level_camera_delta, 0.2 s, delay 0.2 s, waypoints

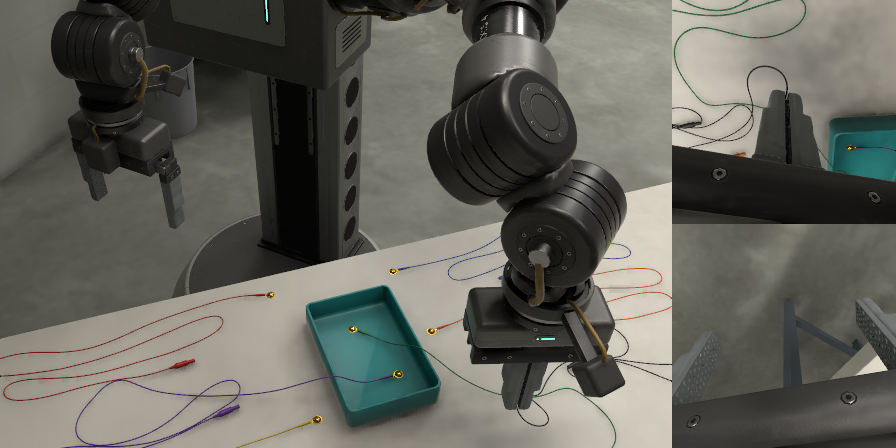R -249 553 679, 0 100 0, 90 0 -44, 110. L 168 544 389, 0 100 0, -100 0 -3, 1. Camera 607, 0 65 76, 100 0 0

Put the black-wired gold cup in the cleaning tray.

R500500499 L494499504500495500499
